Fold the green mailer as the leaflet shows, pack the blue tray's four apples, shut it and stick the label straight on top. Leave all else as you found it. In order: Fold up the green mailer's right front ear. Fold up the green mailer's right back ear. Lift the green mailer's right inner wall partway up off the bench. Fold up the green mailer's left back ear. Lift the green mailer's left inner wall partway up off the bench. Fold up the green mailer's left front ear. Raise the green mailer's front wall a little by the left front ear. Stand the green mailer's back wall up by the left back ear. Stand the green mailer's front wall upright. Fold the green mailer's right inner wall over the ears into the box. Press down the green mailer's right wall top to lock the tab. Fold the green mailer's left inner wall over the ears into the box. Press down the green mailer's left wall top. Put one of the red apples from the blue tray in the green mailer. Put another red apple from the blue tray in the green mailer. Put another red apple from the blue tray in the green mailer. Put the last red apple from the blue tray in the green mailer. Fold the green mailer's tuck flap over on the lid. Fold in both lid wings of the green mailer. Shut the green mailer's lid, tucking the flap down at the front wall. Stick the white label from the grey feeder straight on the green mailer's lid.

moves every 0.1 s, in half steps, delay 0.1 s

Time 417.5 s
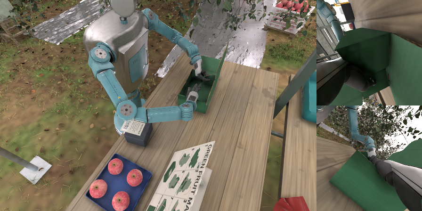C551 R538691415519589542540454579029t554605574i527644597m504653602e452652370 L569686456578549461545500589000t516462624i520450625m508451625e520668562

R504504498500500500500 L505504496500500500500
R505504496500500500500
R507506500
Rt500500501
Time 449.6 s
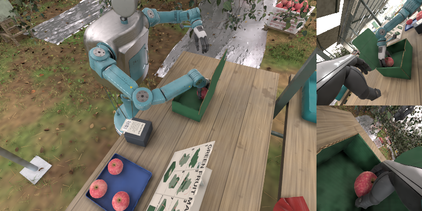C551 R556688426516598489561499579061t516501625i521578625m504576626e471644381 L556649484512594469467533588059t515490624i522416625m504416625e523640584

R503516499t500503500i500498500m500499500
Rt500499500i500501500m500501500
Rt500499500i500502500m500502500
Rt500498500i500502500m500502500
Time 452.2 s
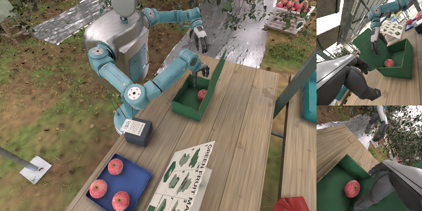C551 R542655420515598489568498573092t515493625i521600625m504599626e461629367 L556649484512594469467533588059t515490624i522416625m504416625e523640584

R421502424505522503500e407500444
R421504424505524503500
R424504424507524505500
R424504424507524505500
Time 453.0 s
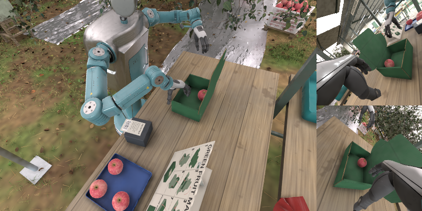C551 R509656388507599492589497545092t515493625i521600625m504600626e418627352 L556649484511594469467533588059t515490624i522416625m504416625e523640584

R424504424505524503500
R424504424505524503500
R422502423505524503500
R421502424505524503500
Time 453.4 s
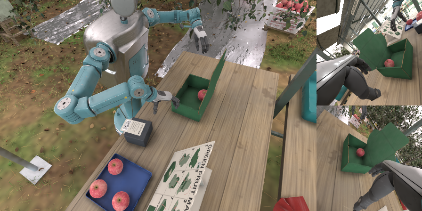C551 R492657372505600495595497530092t515493625i521600625m504600626e395619354 L556649484512594469467533588059t515490624i522416625m504416625e523640584

R422504423505524503500
R424504424505522503500e426462534
R424506424505522503500
R422506423505520503500
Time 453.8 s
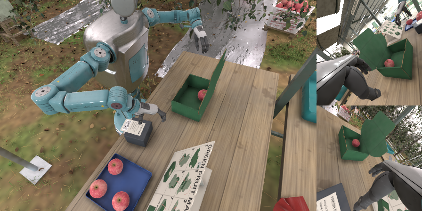C551 R476657356502600499599498513092t515493625i521600625m504600626e379611362 L556649484512594469467533588059t515490624i522416625m504416625e523640584

R421512424504516505500
R423516425503512502500
R424522427502508501500
R424526427
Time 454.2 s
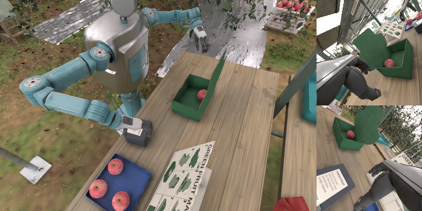C551 R459660341501600501600499502092t515493625i521600625m504600626e370606368 L556649484512594469467533588059t515490624i522416625m504416625e523640584

R424530427499502502500
R424530427
R424530427
R430528433
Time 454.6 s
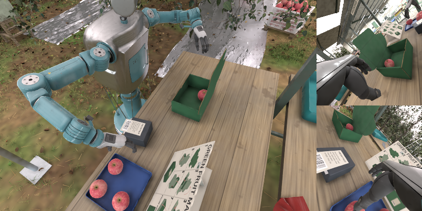C551 R443666325500600501600500500092t515493625i521600625m504600626e368607369 L556649484512594469467533588059t515490624i522416625m504416625e523640584

R456520458
R484508484
hold
hold
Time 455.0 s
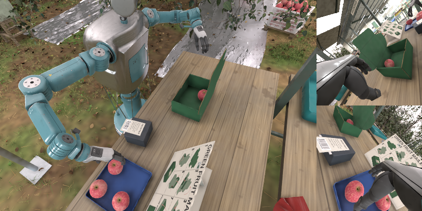C551 R436670318500600501600500501092t515493625i521600625m504600626e369609369 L556649484512594469467533588059t515490624i522416625m504416625e523640584

hold
R500528500
R500554500
R500568500
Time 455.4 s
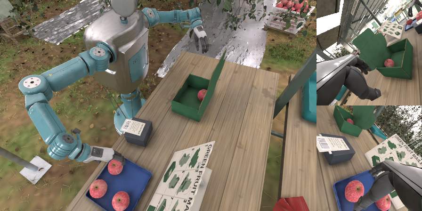C551 R436672318500600501600500501092t515493625i521600625m504600626e369609369 L556649484512594469467533588059t515490624i522416625m504416625e523640584

R498566499
R500566500
R500562500
R500540500
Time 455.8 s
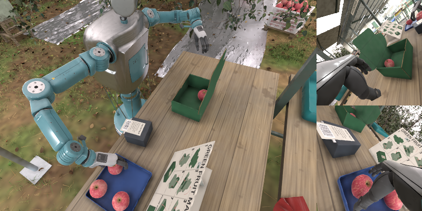C551 R436686318500600501600500501092t515493625i521600625m504600626e372612366 L556649484512594469467533588059t515490624i522416625m504416625e523640584

R500514500
hold
Rt500502500i500497500m500498500
R500500500t500504500i500495500m500496500
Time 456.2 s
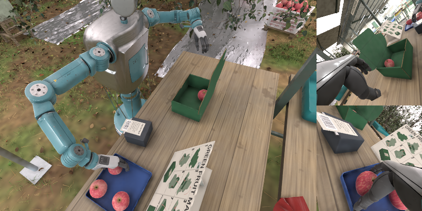C551 R436691318500600501600500501091t515494625i521599625m504600626e373613365 L556649484512594469467533588059t515490624i522416625m504416625e523640584

Ri500495500
Rt500503500i500496500m500496500
Rt500503500i500495500m500496500
Rt500504500m500496500
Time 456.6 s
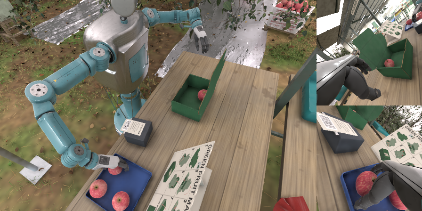C551 R436691318500600501600500501081t515498625i521593625m504595626e373613365 L556649484512594469467533588059t515490624i522416625m504416625e523640584

Ri500495500m500496500
Rt500503500i500495500m500495500
Rt500503500i500495500m500495500
Rt500503500i500495500m500495500
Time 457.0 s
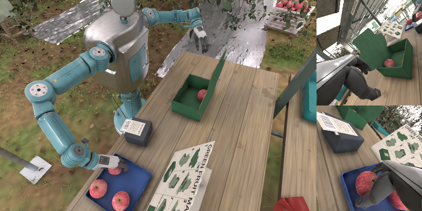C551 R436691318500600501600500501072t515502625i521588625m504590626e373613365 L556649484512594469467533588059t515490624i522416625m504416625e523640584

Rt500503500i500495500m500495500
Rt500503500i500495500m500495500
Rt500498500i500501500m500495500
Rm500495500
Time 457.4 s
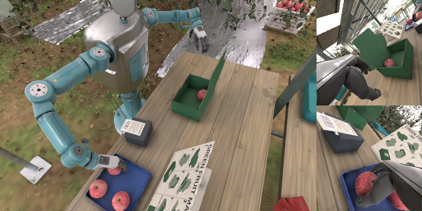C551 R436691318500600501600500501065t515504625i521584625m504584626e373613365 L556649484512594469467533588059t515490624i522416625m504416625e523640584

Rm500495500
Rt500503500i500498500m500499499
Rt500509500i500494500m500499499
Rt500515500i500491500m500498499
Rm500496499
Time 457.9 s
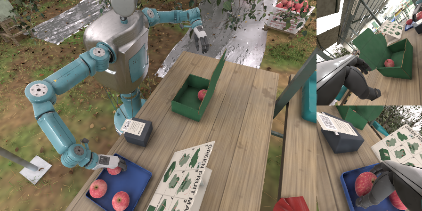C551 R436691318500600501600500501065t515503625i521584625m504582625e373613365 L556649484512594469467533588059t515490624i522416625m504416625e523640584

Rt500513500i500491499m500493499
hold
Rt501513500
hold
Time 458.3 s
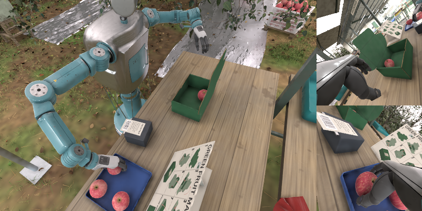C551 R436691318500600501600500501062t515505625i522582625m504581625e373613365 L556649484512594469467533588059t515490624i522416625m504416625e523640584

hold
R500454500
R500408500
R502388504
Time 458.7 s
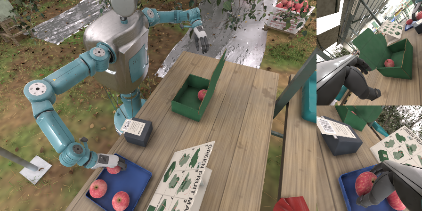C551 R436682318500600501600500501061t515505625i522582625m504580625e371611367 L556649484512594469467533588059t515490624i522416625m504416625e523640584

R510392510500496500500e482490516
R532406524498490499500e493494507
R554424542497486498500
R571452558497482498500
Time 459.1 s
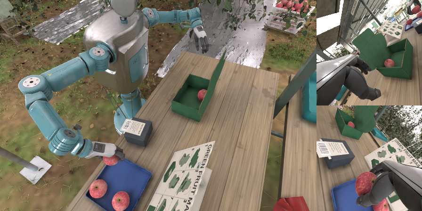C551 R442662323501600499600499507061t515505625i522582625m504580625e369608369 L556649484512594469467533588059t515490624i522416625m504416625e523640584

R581476565497478498500
R585492570497476498500
R585496570495478497500
R585498570496478495500
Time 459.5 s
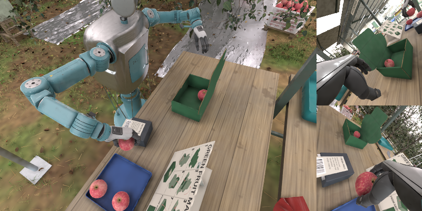C551 R457659335502600497598499521061t515505625i522582625m504580625e372609366 L556649484512594469467533588059t515490624i522416625m504416625e523640584

R585498570496476495500
R588498570495476497500
R587498571495478497500
R585496570495478497500
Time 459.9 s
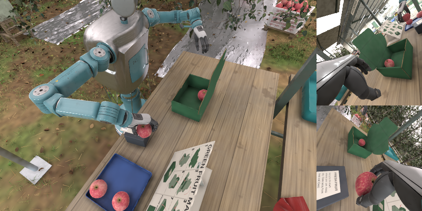C551 R478659351505600493592498538061t515505625i522582625m504580625e385614358 L556649484512594469467533588059t515490624i522416625m504416625e523640584

R585496570495476497500
R585496570495476497500
R585498570495478497500e590528479
R585496570496478495500e595522485
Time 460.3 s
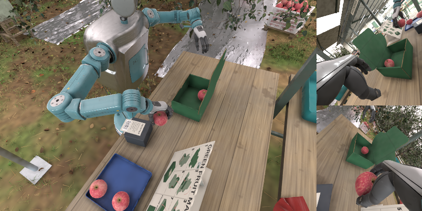C551 R496658366509599491585497553061t515505625i522582625m504580625e402621353 L556649484512594469467533588059t515490624i522416625m504416625e523640584

R585498570495476497500e601522491
R584498569495476497500e603520498
R585496570495478497500
R585498570495478497500
